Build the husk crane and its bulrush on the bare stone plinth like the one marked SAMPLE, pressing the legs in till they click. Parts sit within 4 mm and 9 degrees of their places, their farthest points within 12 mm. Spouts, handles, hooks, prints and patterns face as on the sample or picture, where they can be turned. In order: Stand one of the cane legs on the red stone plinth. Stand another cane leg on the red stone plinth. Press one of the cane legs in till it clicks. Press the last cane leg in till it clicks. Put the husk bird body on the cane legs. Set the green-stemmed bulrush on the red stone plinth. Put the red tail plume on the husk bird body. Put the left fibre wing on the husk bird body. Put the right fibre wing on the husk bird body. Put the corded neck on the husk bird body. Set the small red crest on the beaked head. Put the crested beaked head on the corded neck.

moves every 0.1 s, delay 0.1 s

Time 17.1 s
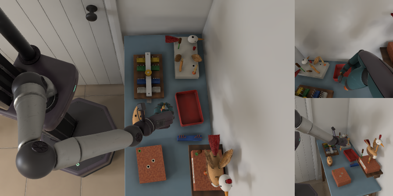C572 R514779331507568573600500490000t516537624i516556626m506544565r490542558l479541553e420687269

R467500434500512500500
R469501434500511500500t500506498
R472503435500511500500
R481511437500511501500i501494498e478502495
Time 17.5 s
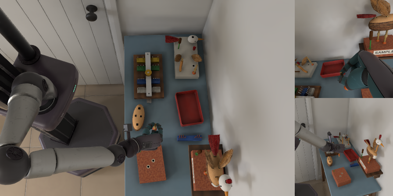C572 R504779309517568571597500477000t515538624i516556626m506544566r490541559l478540554e405685267

R491520441500511500500t501507498r500501499l501501499e489513490
R502531448500510500500i501493497m500500499e500526483
R509538456500508500500e506536479
R510542469500506500500r500500499e508539479
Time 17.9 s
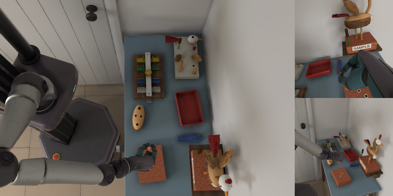C572 R502786290525568569594500466000t515538624i516556625m506545566r490542558l479541553e403691262

R507541480t501508498i501493498m500500499e506539481
R503529491t501509497i501492497m500500498r500500499l500500499
R500516496i501491497r500501498
R500505499499501500500t501509497
